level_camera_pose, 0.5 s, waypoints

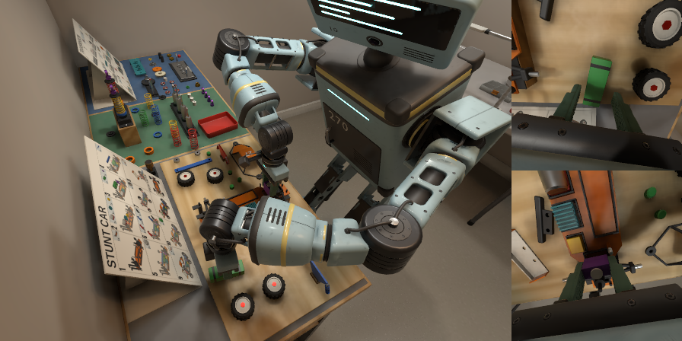R 69 650 533, 0 100 -1, -47 1 88, 37. L -53 670 289, -1 100 1, 28 1 -96, 50. Base. Camera 742, 3 73 68, 100 -4 0
R517662383500600499453501588037 L487667322499600501528501404050 B500500500

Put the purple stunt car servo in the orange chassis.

R517666383503600501453500589000 L487677323500600500528500404050
